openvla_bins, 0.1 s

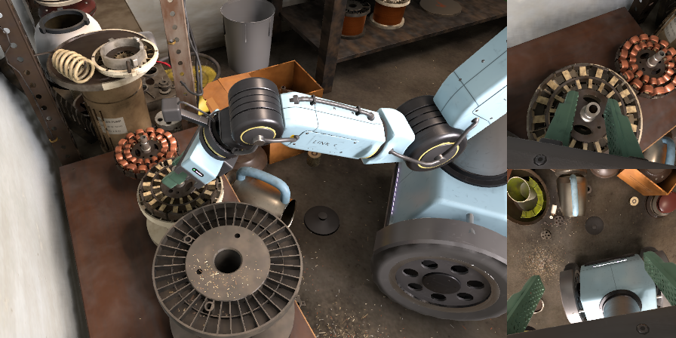R 135 -376 766, 0 68 73, 34 -69 64, 110. L -129 5 661, -63 38 68, 27 -71 65, 30. Camera 632, 0 -68 -73

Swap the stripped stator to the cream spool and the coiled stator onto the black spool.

128 128 128 128 128 128 255 128 123 123 128 128 128 117
